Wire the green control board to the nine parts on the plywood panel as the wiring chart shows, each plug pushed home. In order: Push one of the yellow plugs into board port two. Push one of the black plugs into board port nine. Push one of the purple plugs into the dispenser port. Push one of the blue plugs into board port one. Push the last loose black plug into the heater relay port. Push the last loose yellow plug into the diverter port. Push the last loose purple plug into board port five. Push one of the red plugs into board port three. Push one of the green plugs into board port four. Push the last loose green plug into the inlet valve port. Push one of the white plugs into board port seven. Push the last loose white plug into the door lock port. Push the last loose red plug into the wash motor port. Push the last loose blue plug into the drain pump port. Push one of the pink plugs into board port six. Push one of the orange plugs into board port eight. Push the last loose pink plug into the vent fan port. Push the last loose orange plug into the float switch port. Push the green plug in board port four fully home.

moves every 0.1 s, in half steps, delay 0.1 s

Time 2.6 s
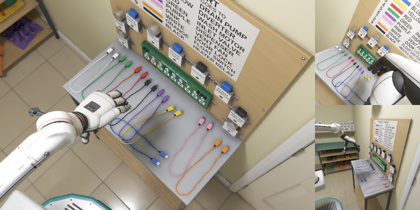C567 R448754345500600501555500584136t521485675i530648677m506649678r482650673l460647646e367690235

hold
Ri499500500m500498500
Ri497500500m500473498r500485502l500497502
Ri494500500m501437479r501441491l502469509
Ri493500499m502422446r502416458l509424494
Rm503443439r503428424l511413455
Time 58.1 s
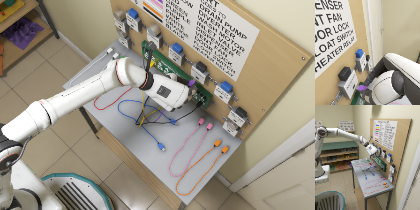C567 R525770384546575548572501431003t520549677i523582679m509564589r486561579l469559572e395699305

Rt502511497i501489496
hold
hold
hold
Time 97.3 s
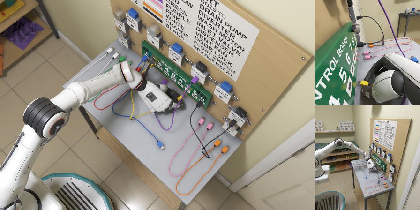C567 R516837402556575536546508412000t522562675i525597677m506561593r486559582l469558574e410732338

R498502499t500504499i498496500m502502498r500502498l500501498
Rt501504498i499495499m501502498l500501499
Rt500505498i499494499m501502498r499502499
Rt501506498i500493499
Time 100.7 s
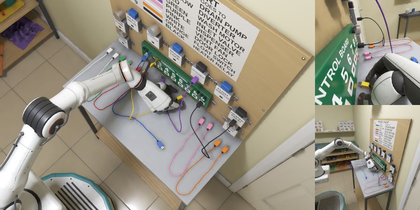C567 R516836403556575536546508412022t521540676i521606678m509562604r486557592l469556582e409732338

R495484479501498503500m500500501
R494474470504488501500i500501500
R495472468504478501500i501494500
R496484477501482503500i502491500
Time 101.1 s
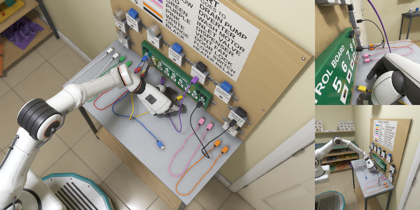C567 R515832398553574540552509415026t521539676i520612678m509562605r486557593l470556584e408726334

Ri501490500
Ri501492500
Ri500494500
Ri500495500
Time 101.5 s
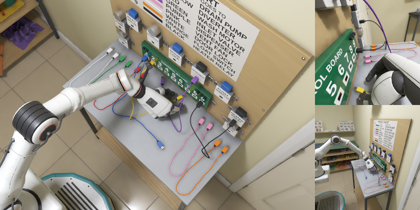C567 R515831397550575543556510418021t521539676i521601678m509562605r486557593l470556584e408722330

Ri500495500
Ri500495500
R502498501498504499500
R508504507495512496500
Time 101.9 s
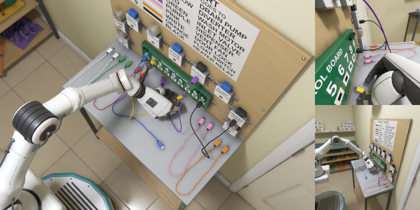C567 R515831397551575542555509417018t521539676i522595678m509562605r486557593l470556584e408722331

R510510514492518493500
R506518513493516495500
R504518508497508497500
R503516499
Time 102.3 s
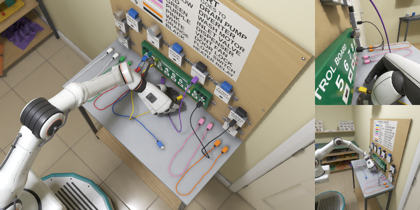C567 R517834399557575534547504412017t521539676i522594678m509562605r486557593l470556584e409729336

R501514498
R499506497500500500500
hold
hold
R498502499i499499500
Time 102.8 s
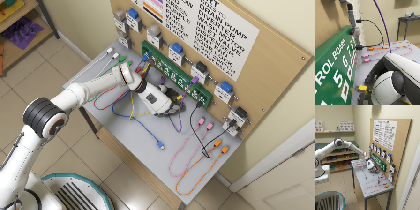C567 R517836399557575533546504412017t521539676i522594678m509562605r486557593l470556584e410732338

R497502501t500504500i500495500
hold
Rt500504500i500494500
Rt500504500i500494500
Rt500504500i500494500
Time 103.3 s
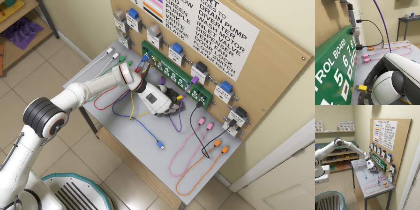C567 R517836399558575533546503411011t521543676i522590678m509562605r486557593l470556584e410732338

Rt500504500i500493499
Rt500504500i501493499
Rt500504500i501494500
Rt500504500
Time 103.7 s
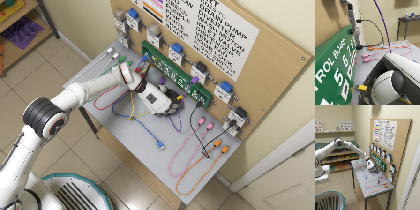C567 R517837399557575533546503412003t522548677i522582678m509562605r486557593l470556584e410732338

Rt500503499i500498499
Rt500508497i501493496m500500496r500501497l500500498
Rt501513495i502487494r500500496l501500496
Rt500514495m500500495r500500496
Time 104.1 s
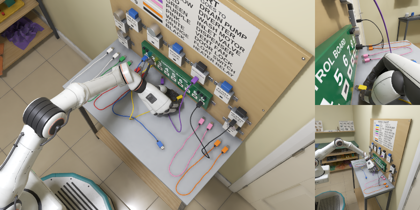C567 R517837399557575533546504412001t522549676i523580677m509562603r486557592l470556583e410732338

Rt500511497i501490497m500500495r500500496l501501496
Rt500506499i501494499r500500496l501501497
Rt500505499i501495499m500500496r500501496l501501497
Rt500507498i501493498m500500496r499501496l500501497
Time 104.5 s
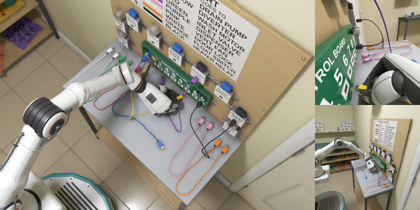C567 R517837399557575533546504412000t522550676i523580678m509562598r486557587l470557579e410732338

R492496493t501512496i502489496m500500496r499501496l500501497
R482488480t501514496i502486495m500500496r499501496l500501497
R473476469t501512497i502488496m500500496r500501497l500501497
R470466465t500510497i501490496m500501496r500502497
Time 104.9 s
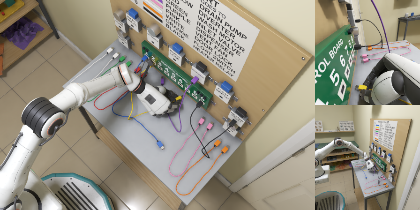C567 R515835397557575533547504412000t522550676i523580678m509562593r486558582l470558574e408727336

R466462466501494498500t501512496i502489496l500501498
R460460464500482496500t501514495i502487495m500501498r499502499
R456454458500472496500t501516495i502485494r499502499
R455454455500468494500i503484494
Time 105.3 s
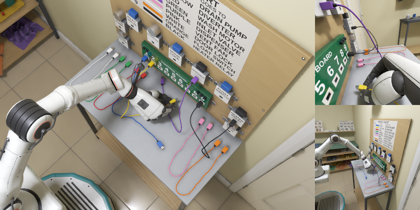C567 R508828390557574537552503415000t522550676i523580678m510564590r486560580l469560572e403717329

R458458459500470494500
R462464465501474496500
R474472478504482500500
R482480491511492504500
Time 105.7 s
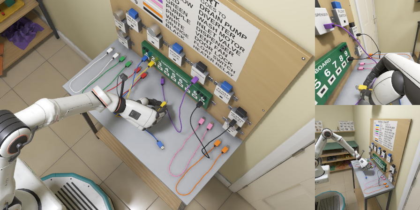C567 R498819382550571550570500429000t522550676i524580677m510564589r485561579l469560572e395703315

R487482500520498510500
R486474503527498512500t502510497i501489496
R483470504530496516500t502512497i501488496
R483470506530496516500t502510497i501489496
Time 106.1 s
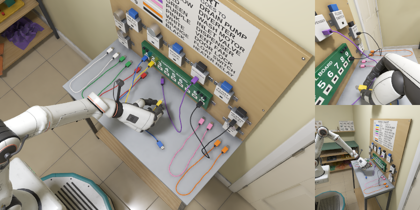C567 R494814383544566561573514433000t522550676i524580677m510564589r485561579l469560572e391699308

R483472506530498517500t502513496i502488496
R482470508531498520500t502514496i503486495
R482468508531496520500t502516495i503484494
R482468508529496519500
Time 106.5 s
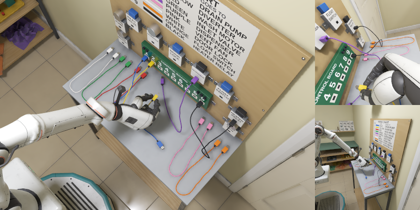C567 R490808386535554576571538440000t522550676i523580678m510564589r485561579l469560572e387695301

R483470506528496521500t502516495i502483494
R482470508528494523500
R483468511528494521500
R483470511526496522500
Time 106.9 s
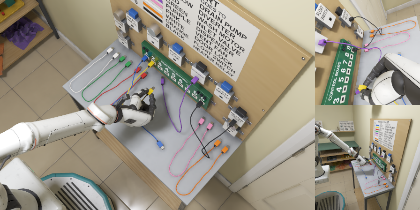C567 R486800389525541588564561454000t522550676i523580678m510564589r485561579l469560572e384692295

R481470510523494524500
R479468509522494527500
R481468512522494527500
R481466512521492529500
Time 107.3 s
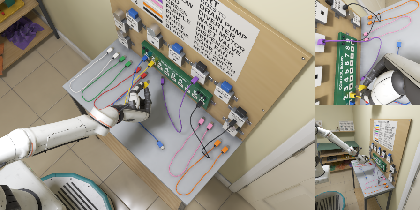C567 R481793392516527595552579468000t522550676i523580678m510564589r485561579l469560572e382691291

R482466513521492529500
R482464515519492529500
R482466515517490530500
R482462515516490532500
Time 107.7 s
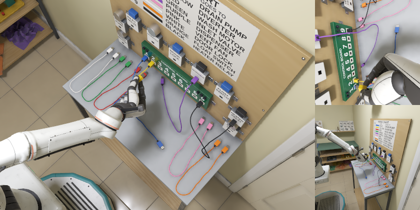C567 R475784396506513599532594485000t522550676i523580678m510564589r485561579l469560572e383691289

R481464516516490532500
R481464516514488531500
R482468515510488529500
R486474510508490524500
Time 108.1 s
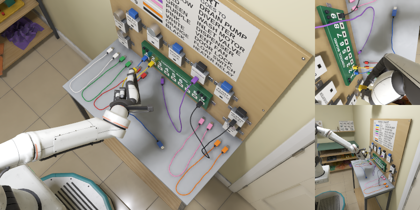C567 R471776399497504600508600497000t522550676i523580678m510564589r485561579l469560572e386692290

R497482514505494515500
R516490527
R533496544t502514496i502485495
R545500557503498499500t502508498i501491497
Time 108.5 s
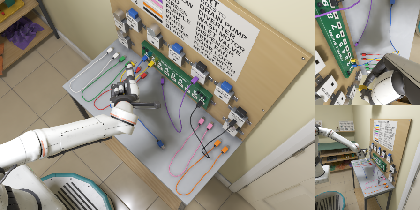C567 R470773403494501600499600499000t522550676i523580678m510564589r485561579l469560572e390694292

R550500561t502510497i501489496
R545498557t502512497i502488496
R538496548t502514496i502486495
R528498534t503516495i503484494
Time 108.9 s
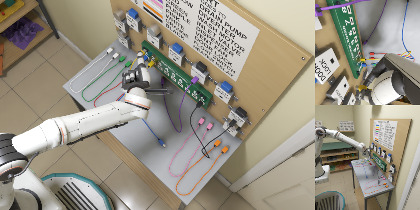C567 R480773416492500600499600500001t522550676i523580678m510564589r485561579l469560572e400700300

R518498520t503517495i503483494
R508496507
Rt502514496i502485495
Rt501508498i501490497
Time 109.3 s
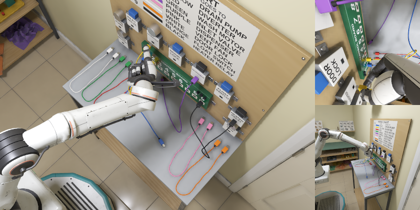C567 R485773421492500600499600500000t522551676i523580678m510564589r485561579l469560572e404703304

Rt501506498i501493497
hold
hold
Ri501493498
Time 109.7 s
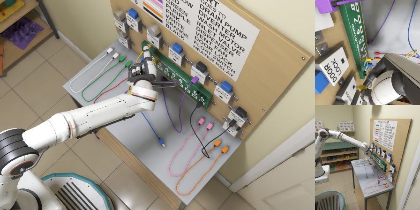C567 R485773421493500600499600500001t522550676i523580678m510564589r485561579l469560572e404703304

R496498499
hold
hold
hold
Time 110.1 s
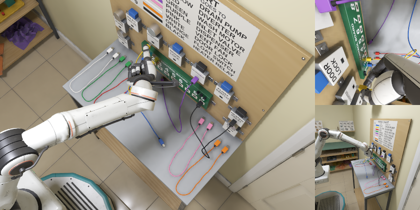C567 R485773421493500600499600500001t522550676i523581678m510564589r485561579l469560572e404703304

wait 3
R504498500
R509496503498500499500t501508498i501490497
R511496506t502508498
R507496509
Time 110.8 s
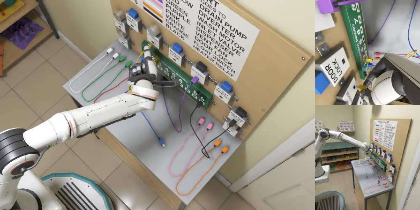C567 R486773422493501600499600499001t522550676i523581678m510564589r485561579l469560572e405703304

R504498506t502509498
hold
Rt502511497i502488496
Rt502514496i502486495
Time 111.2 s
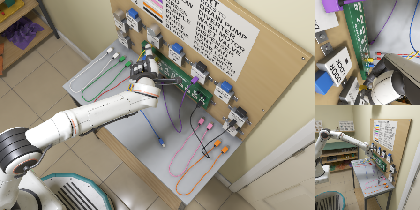C567 R487773423493501600499600499001t522550676i523580678m510564589r485561579l469560572e406704305

Rt503516495i503483494
Rt503518494i503481493
Rt503520493i504479492
Rt503521492i504478491
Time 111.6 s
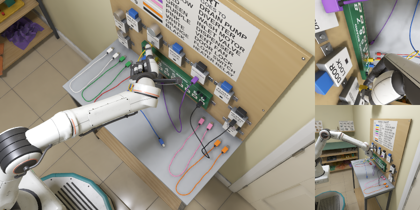C567 R487773423493501600499600499000t522551676i523580678m510564589r485561579l469560572e406704305

Rt503521493
Rt503520493
R499496497
R493496491
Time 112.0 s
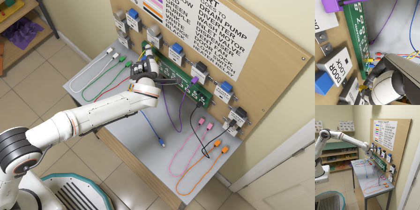C567 R487773423493501600499600499000t522551676i523580678m510564589r485561579l469560572e405704305

R488498485t503520493i504479492
R492498488t502513496i502486495
Rt502507498i501491497r500501499
hold
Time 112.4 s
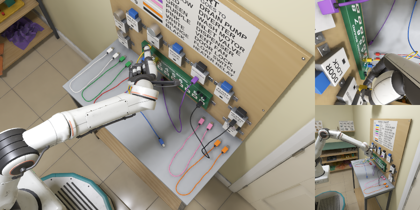C567 R486773421493501600500600499000t522551676i523580678m510564589r485561579l469560572e404703304

Rt502508498
hold
hold
hold
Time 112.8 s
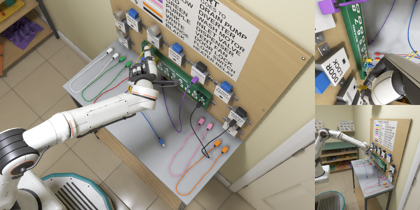C567 R486773421493501600500600499001t523550676i523580678m510564589r486561579l469560572e404703304

hold
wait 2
R499498502
R502500507
R505500510
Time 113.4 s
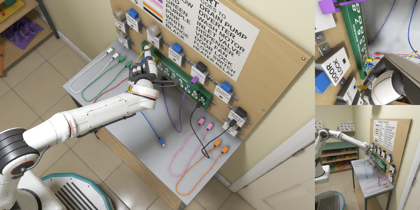C567 R486773422493501600500600499001t523550676i523580678m510564589r486561579l469560572e405703304

R507500509
hold
hold
hold
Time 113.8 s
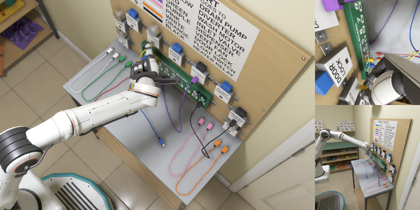C567 R487773424493501600500600499001t523550676i523580678m510564589r486561579l469560572e406704305

hold
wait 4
R504498506499502502500
R507496511499504502500
R505496508t502512496i502488496
